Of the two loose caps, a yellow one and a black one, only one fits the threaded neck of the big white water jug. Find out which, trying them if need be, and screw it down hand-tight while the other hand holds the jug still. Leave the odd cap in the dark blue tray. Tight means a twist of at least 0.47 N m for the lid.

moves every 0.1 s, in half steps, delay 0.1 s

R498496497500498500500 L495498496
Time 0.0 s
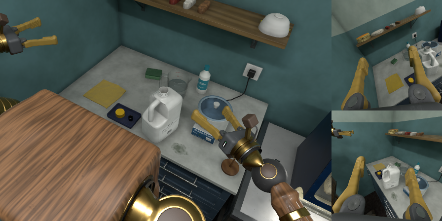C548 R534618355453508588586528543100e572615228 L406607426573508568567510427100e326643333

L492496498500500500500
L493494499503500505500
L495492503508500514500e486456545
L499488507513500523500e480438550
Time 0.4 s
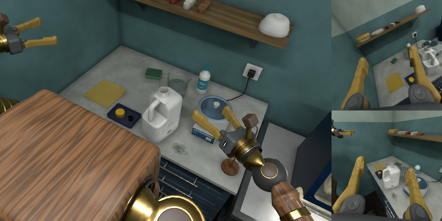C548 R534618355452508588585529544100e573615229 L406607426573509568567512427100e326642333

L504486511519502533500e483422563
L513484518522504543500e482410574
R497494495 L523484524523506549500e489398589
L534490531521508550500e496394601
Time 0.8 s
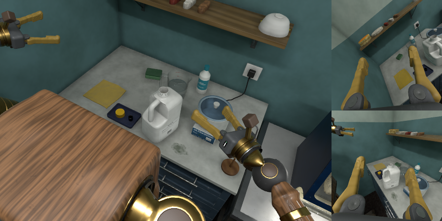C548 R534618355452508588585529544100e573615229 L408605429571517568561534428100e323634337

L546504541515508547500e508392615
L556530551505504541500e523402630
L564564565489498534500e537418642
L569602573473488522500e556440652
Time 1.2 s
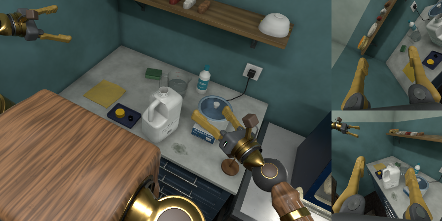C548 R534618355452508588585529544100e573615229 L417607438567532567545554429100e322618350

L570640578461478513500
L567672573454468503500
Re523488537 L563694558453462499500e594510645
L561704539456460495500
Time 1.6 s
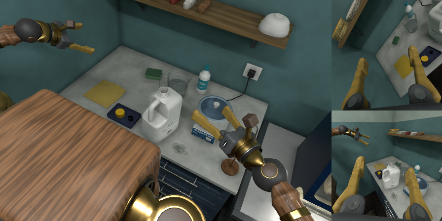C548 R534618355453508588585528544100e573615229 L430632451556552565551541424100e330611371

L560706517459460493500e605558615
Re523498537 L556700498463460491500e606574598
L554694481468462488500e600590579
L548680468472464488500e595594561
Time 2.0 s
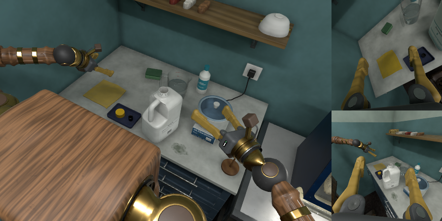C548 R534618355452507588585529544100e573614229 L441667455543565562569520431100e343617388

L543662457477468488500
L537640451482472489500
L531618450485476490500
L524592454488482491500
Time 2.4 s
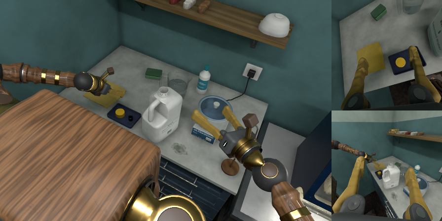C548 R534618355452508588585529544100e573615229 L449695449537571560582506443100e355631395

L516564463492488493500
L509540476495492496500
hold
hold
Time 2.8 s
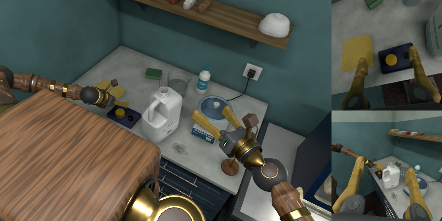C548 R534618355452508588585529544100e573615229 L452706444535572560586500449100e360639395

hold
hold
hold
L497498495
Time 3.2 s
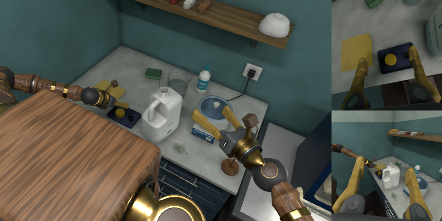C548 R534618355452508588585529544100e573615229 L452706444535572560586500449100e361640395

L496498493
hold
hold
hold
